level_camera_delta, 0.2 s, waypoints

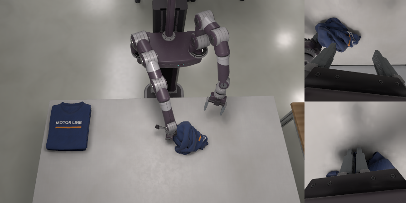R 105 1719 545, 0 100 0, 12 0 99, 11. L 379 1500 650, -13 91 -40, 94 -1 -33, 94. Base. Camera 1732, -1 90 43, 100 1 0

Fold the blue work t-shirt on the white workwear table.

R499500500500500499497 L500500500
